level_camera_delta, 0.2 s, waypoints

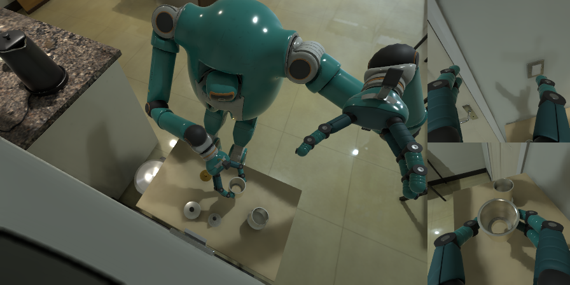R 68 738 219, 58 60 -54, -69 1 -73, 52, tips 0 -35 145, 12 34 147, -12 35 146. L 209 308 124, -53 7 -84, -80 29 53, 126, tips 0 75 145, 12 -74 147, -12 -74 147. Base. Camera 835, -1 88 47, 100 2 0

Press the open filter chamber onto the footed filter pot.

R518465480500500500485t500511498i500493499m500492499 L500500500
